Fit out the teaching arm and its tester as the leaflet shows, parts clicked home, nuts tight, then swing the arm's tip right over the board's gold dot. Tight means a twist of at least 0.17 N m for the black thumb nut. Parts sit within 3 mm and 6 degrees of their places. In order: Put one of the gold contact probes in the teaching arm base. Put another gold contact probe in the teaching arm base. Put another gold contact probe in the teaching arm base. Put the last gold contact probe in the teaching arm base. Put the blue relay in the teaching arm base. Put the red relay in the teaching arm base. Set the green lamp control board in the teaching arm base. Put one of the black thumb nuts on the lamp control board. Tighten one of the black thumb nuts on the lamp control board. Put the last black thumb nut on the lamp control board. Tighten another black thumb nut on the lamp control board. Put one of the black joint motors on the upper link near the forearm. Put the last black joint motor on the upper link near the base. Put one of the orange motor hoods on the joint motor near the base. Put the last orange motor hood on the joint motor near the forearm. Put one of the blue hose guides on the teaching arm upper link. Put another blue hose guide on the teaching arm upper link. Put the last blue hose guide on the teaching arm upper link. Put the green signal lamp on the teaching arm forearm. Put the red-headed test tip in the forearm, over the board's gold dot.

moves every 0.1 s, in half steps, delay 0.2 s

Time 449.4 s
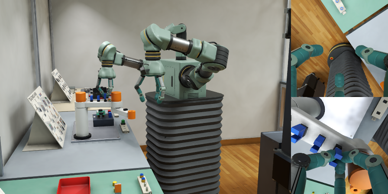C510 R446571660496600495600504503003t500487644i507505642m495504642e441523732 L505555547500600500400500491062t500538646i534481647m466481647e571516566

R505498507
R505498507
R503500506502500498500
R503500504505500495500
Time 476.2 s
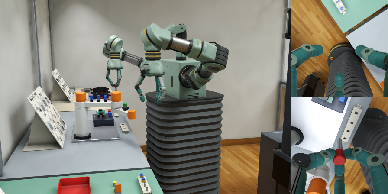C510 R456562697499600500600501506015t500484646i514508646m487508646e442515764 L505554547500600500400500491062t500538646i534481647m466481647e571516566

R580474338498458498500
R577476335498458500500
R571478332498458500500
R565482331498458500500i478485484m521487486
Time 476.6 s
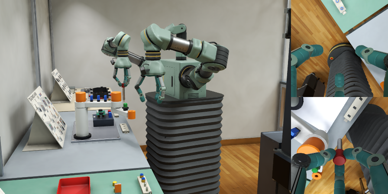C510 R469558671500600500596500528015t500484646i514508646m486508646e446509736 L505554547500600500400500491062t500538646i534481647m466481647e571516566

R549490337498462500500
R535500350498466500500
R517514387498476500500
R504522428498484500500
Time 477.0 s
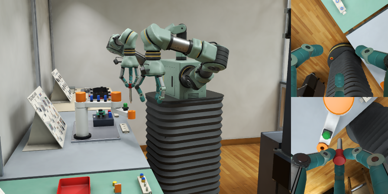C510 R480555644500600501587499549015t500484646i514508646m486508646e458505710 L506554547500600500400500491062t500538646i534481647m466481647e571516566

R497520468
R494512491
hold
hold
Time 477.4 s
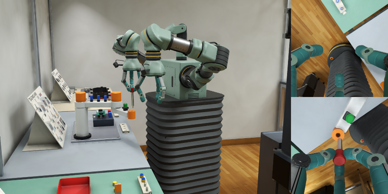C510 R482558628500600501581499558015t500484646i514508646m486508646e466507697 L506555547500600500400500491062t500538646i534481647m466481647e571516566

R502498502
hold
hold
R501502506498500502500
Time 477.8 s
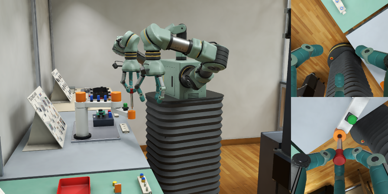C510 R481559628500600500581500559015t500484646i514508646m486508646e466508697 L505554547500600500400500491062t500538646i534481647m466481647e571516566

R501508506499500504500
R501516506
R501522506
R501526506500500502500
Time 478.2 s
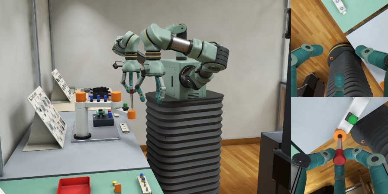C510 R481559628499600500581501559015t500484646i514508646m486508646e466508697 L506554547500600500400500491062t500538646i534481647m466481647e571516566

R501524504
R501516504
hold
hold
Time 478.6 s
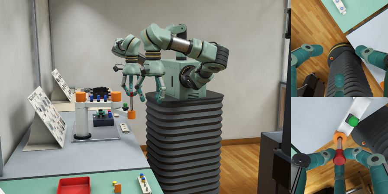C510 R481563628498600500581502559015t500484646i514508646m486508646e465510697 L505554547500600500400500491062t500538646i534481647m466481647e571516566

R503498504
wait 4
R501498506
hold
hold
hold
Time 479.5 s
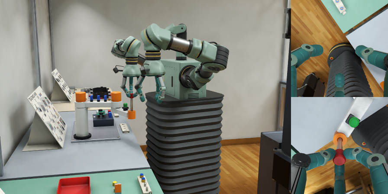C510 R481565628498600500581502559015t500484646i514508646m486508646e464511697 L505554547500600500400500491062t500538646i534481647m466481647e571516566

hold
R501508504
R501520504e493524493
R501534504
R503542504
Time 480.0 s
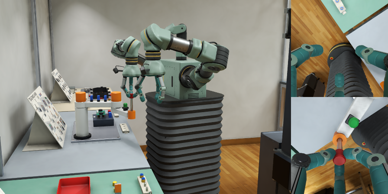C510 R481565629498600500581502559015t500484646i514508646m486508646e464511697 L506554547500600500400500491062t500538646i534481647m466481647e571516566

R503546504
R503546504
R503552504
R501556504
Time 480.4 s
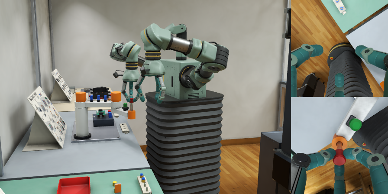C510 R481572629498600500581502559015t500484646i514508646m486508646e462516697 L505554547500600500400500491062t500538646i534481647m466481647e571516566

R501556504
R501550504
R501538504
hold
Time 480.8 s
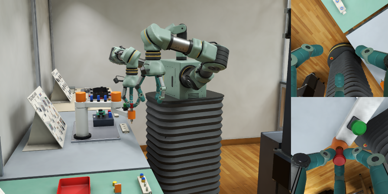C510 R481578629498600500581502559015t500484646i514508646m487508646e460520696 L506554547500600500400500491062t500538646i534481647m466481647e570516566

R503508504
R503500504
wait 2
R507498519500496500500
R513498538500488500500
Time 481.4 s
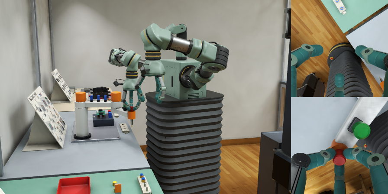C510 R481582629498600500581502559015t500484646i514508646m487508646e460523696 L505554547500600500400500491062t500538646i534481647m466481647e570516566

R519498566500478500500
R521498590500470500500
R520498606502464500500
R515498615502462500500
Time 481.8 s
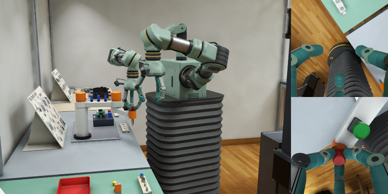C510 R482581632498600499578502563015t500484646i514508646m486507646e457522699 L506555546500600500400500491062t500538646i534481647m466481647e571516566

R510498616502460500500
R504498617502462500500
R495498616502460500500e459502582
R490498617502460500500
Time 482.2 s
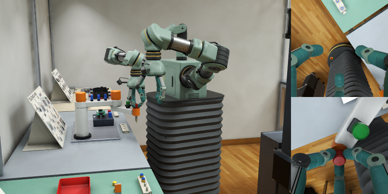C510 R486581648498600499564502577015t500484646i513508646m486508646e451521710 L506554547500600500400500491062t500538646i534481647m466481647e571516566

R483498616502460500500
R477498615502460500500
R470498613502460500500
R466498611502460500500
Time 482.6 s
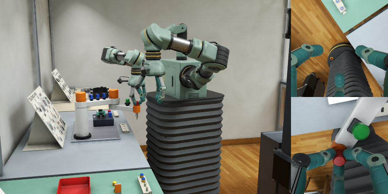C510 R486581666499600499546501589016t500484646i513508646m486508646e444521723 L506554547500600500400500491062t500538646i534481647m466481647e570516566

R460498608502460500500
R453498605500460500500t500519489i479486485m521487487
R446498602500458500500
R442498599500458502500
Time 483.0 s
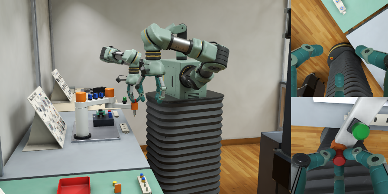C510 R481581683500600500525501597015t500484646i513508646m486508646e440521740 L506554547500600500400500491062t500538646i534481647m466481647e570516566

R435498596500458502500
R430498591500460502500
R425498586500460500500
R420498580500458500500
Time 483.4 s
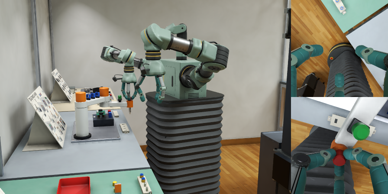C510 R473581698500600500503500600015t500485646i513508646m486508646e440521760 L506554547500600500400500491062t500538646i534481647m466481647e570516566

R413498576500458500500
R409498572498458502500
R404498567498458502500
R401498561498458502500
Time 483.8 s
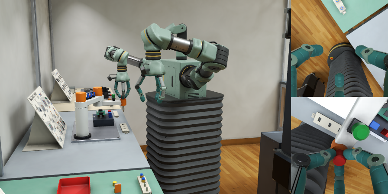C510 R462582711501600500481500598015t500485646i513508646m486508646e443521779 L506554547500600500400500491062t500538646i534481647m466481647e570516566

R398498554500458502500
R395498548500458502500
R392498543498458502500
R393498536498458502500
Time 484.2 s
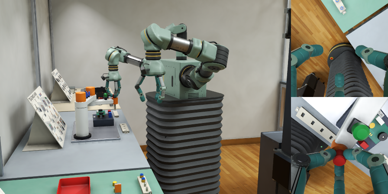C510 R448581721501600500459501591015t500485646i513508646m486508646e448522792 L506554547500600500400500491062t500538646i534481647m466481647e570516566

R405498526498464502500
R424498517498472502500
R449498509500482502500
hold
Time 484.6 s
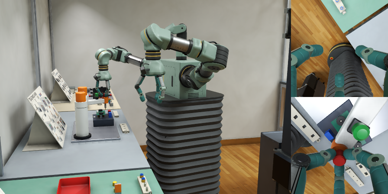C510 R433582728502600500441501580015t500485646i513508646m486508646e450522796 L505554547500600500400500491062t500538646i534481647m466481647e570516566

hold
Ri480484486m522487486
R498498498498500502500
hold
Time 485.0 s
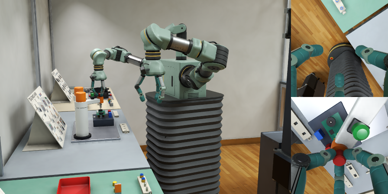C510 R427582729502600500435501576015t500485646i513508646m486508646e450522795 L505554547500600500400500491062t500538646i534481647m466481647e570516566

hold
R497498494
R499498492
R500498490
hold
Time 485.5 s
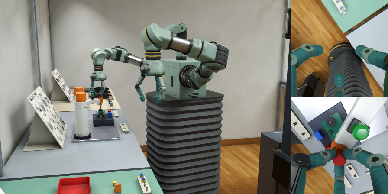C510 R427582729501600500435501576015t500485646i513508646m486508646e450522795 L506554547500600500400500491062t500538646i534481647m466481647e570516566

hold
R499498494
hold
hold
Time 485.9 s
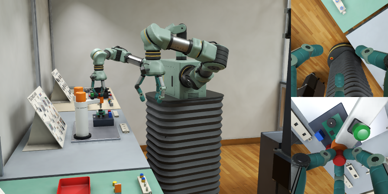C510 R427582728501600500435501576015t500485646i513508646m485508646e450522795 L506554547500600500400500491062t500538646i534481647m466481647e570516566

R500498500
R501498504500500498500t499514493i484488490m518490490
Rt500505498i494496497m506497497
R501500504t500499500i501500500m499500500
R501500504t500498500i502501500m498501500
Rt500497500i503501500m498502500
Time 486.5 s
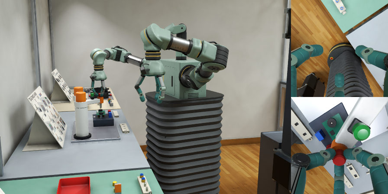C510 R427581728502600500435501576017t500484646i514509646m485508646e450522795 L505554547500600500400500491062t500538646i534481647m466481647e570516566

Rt500497500i503502500m497502500
Rt500497500
Ri502501500
Rt500498500i502501500m499501500
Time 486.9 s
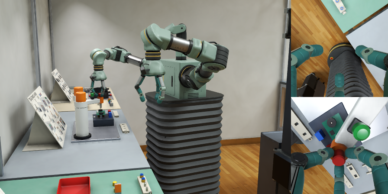C510 R427582729502600500435501576024t500480646i517510646m482510646e450522795 L505554547500600500400500491062t500538646i534481647m466481647e571516566

Ri502501500m499501500
hold
Rt500499500
Ri501500500
R502492502
R502482502
R502470502
R501458504
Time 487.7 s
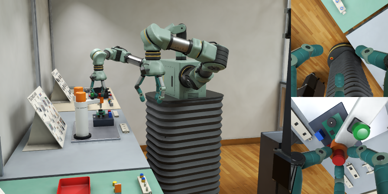C510 R427582729502600500435501576030t500477646i520512646m480511646e450522795 L505554547500600500400500491062t500538646i534481647m466481647e571516566

R497452517
R494446536
R487434567
R480422595
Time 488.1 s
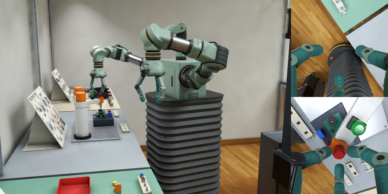C510 R427576729502600500435501576030t500477646i520512646m480511646e451520795 L505554547500600500400500491062t500538646i534481647m466481647e571516566

R473412618
R471408631
R471410631
R474418622
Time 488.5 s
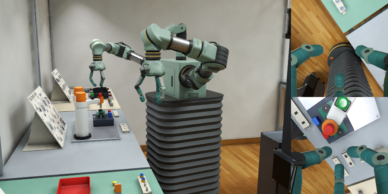C510 R424565741502600500435501576030t500477646i520512646m480511646e457516802 L505554547500600500400500491062t500538646i534481647m466481647e571516566

R478434599
R486452571
R491470544
hold
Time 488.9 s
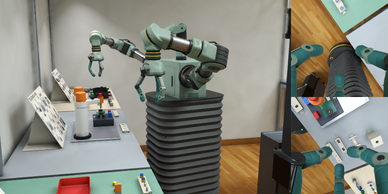C510 R419553760502600499435502576030t500477646i520512646m480511646e466511810 L506554547500600500400500491062t500538646i534481647m466481647e571516566

hold
hold
hold
hold
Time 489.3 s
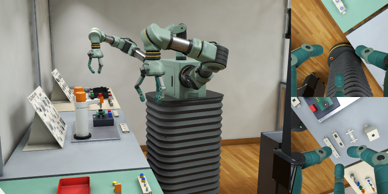C510 R418549766502600500435502576030t500477646i520512646m480511646e467510811 L505554547500600500400500491062t500538646i534481647m466481647e571516566

hold
hold
R504498499
hold
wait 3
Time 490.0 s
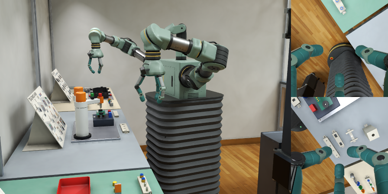C510 R418549766502600500435501576030t500477646i520512646m480511646e467510811 L505554547500600500400500491062t500538646i534481647m466481647e571516566

hold
hold
hold
hold
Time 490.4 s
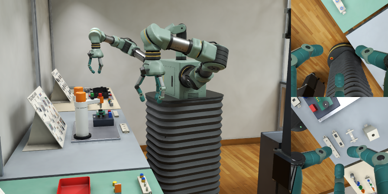C510 R418549765502600500435501576030t500477646i520512646m480511646e467510811 L505554547500600500400500491062t500538646i534481647m466481647e571516566

hold
hold
hold
hold
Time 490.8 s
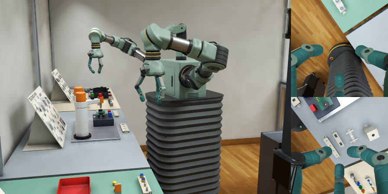C510 R418549765502600500435501576030t500477646i520512646m480511646e467510811 L505554547500600500400500491062t500538646i534481647m466481647e571516566

done
